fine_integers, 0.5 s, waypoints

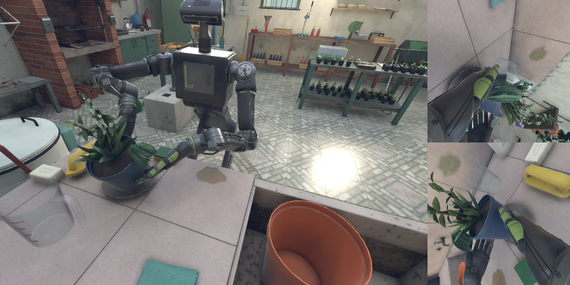R 564 -35 147, 37 91 -17, 65 -39 -66, 30, tips 56 104 74, 26 144 96, 4 155 100, -18 145 97, -40 123 85. L 629 46 169, 33 -84 43, -62 15 77, 30, tips 56 -104 74, 27 -143 97, 5 -153 102, -18 -148 92, -38 -123 85. Camera 1006 386 526, -78 -25 -57, -33 94 4
56386,-3523,14687,-17849,-4127,-8860,3042,5551,10426,7398,2591,14423,9571,392,15514,10033,-1763,14503,9701,-3978,12250,8477,62912,4582,16940,11586,-1011,8213,2970,5569,-10351,7437,2696,-14317,9712,479,-15325,10190,-1795,-14823,9243,-3772,-12304,8521

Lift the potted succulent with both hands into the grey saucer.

55628,-3141,13493,-17261,-4491,-8756,1198,5531,10439,7390,2491,12723,11172,766,14028,11454,-1755,14499,9708,-3979,12298,8548,62344,2571,16046,10899,-860,7959,2949,5568,-10349,7439,2702,-14319,9708,485,-15322,10195,-2199,-13038,10989,-4223,-11449,9321
